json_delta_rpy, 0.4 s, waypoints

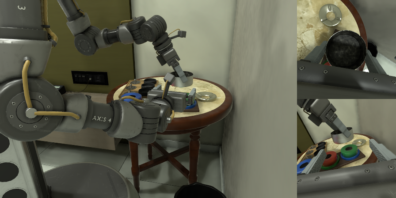R 416 -85 269, 72 69 -1, 69 -72 0, 110. L 501 22 280, 47 -16 -87, -31 -95 0, 91. Base. Camera 56 -697 532, 36 85 -38, 91 -40 -4

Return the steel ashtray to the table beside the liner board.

{"right": {"position": {"x": -21.0, "y": -20.0, "z": 0.5}, "rotation": {"roll": 0.1, "pitch": -0.2, "yaw": 0.1}}, "left": {"position": {"x": 20.0, "y": 91.0, "z": -21.2}, "rotation": {"roll": -0.1, "pitch": 0.1, "yaw": 10.7}, "grip": 0.74}}
